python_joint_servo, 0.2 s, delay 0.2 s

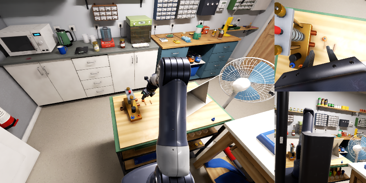R joints 15 48 78 22 41 122, 619 -90 115, 31 17 -94, 47 -88 -1, 43. Torso joints 578. Base. Camera 22 132 759, 71 -19 -68, -25 -97 0
arm.servo_j([0.257, 0.845, 1.356, 0.381, 0.712, 2.135])
arm.gripper.move(0.043)
torso.move(0.578)
base.move(0.000, 0.000, 0.000)

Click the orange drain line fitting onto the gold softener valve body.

arm.servo_j([0.243, 0.975, 1.276, 0.517, 0.534, 2.175])
